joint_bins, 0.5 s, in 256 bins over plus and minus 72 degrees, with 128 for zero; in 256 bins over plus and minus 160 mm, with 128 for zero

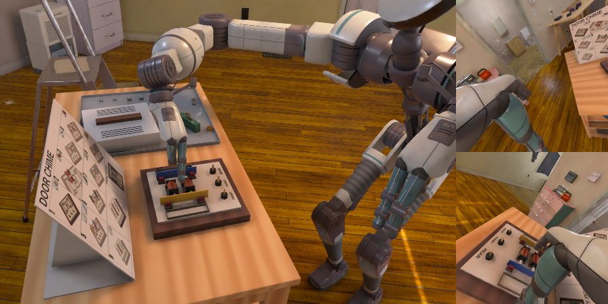R joints 117 65 -82 102 109 -59 -36, 727 -272 91, 1 4 -100, 39 92 4, 84, tips 22 -13 152, 23 129 153, 8 54 93. L joints 130 70 -66 129 76 -94 61, 617 291 294, 0 0 -100, -100 -9 0, 119, tips 22 14 152, 30 -130 154, 6 -130 154. Torso joints 312. Base. Camera 1180 470 732, -54 -62 -57, -78 63 5

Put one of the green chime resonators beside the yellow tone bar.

129 134 129 128 134 124 119 171 128 130 129 128 125 129 128 128 128 128 128 128 128 128 128 128 255 128 128 128 128 128 128 128 128 128 129 128 128 128
